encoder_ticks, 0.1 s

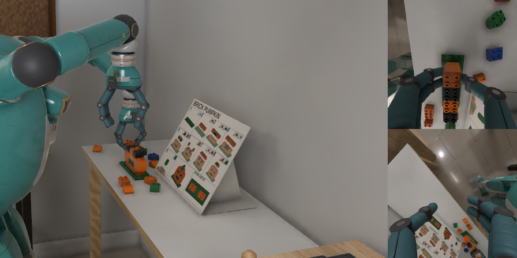R joints 85 96 -49 126 113 -98 -103, 337 -308 325, 1 1 -100, -92 39 0, 56, tips 0 -37 146, 12 36 147, -12 36 147. L joints 76 76 -79 113 -96 71 67, 407 285 81, -1 -1 -100, 98 21 -2, 25, tips 0 20 144, 12 -22 145, -12 -21 146. Torso joints 471. Base. Camera 234 -1679 681, 20 94 -26, 98 -19 4
3010,3139,1491,3481,3334,934,880,56,0,-37,146,12,36,147,-12,36,147,2907,2914,1144,3339,958,2854,2815,25,0,20,144,12,-22,145,-12,-21,146,471,0,0,2048

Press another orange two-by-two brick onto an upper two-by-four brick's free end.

3014,3140,1494,3481,3336,932,881,56,0,-37,146,12,36,147,-12,36,147,2906,2914,1143,3343,953,2853,2819,10,0,5,137,12,-9,141,-12,-8,142,470,0,0,2048
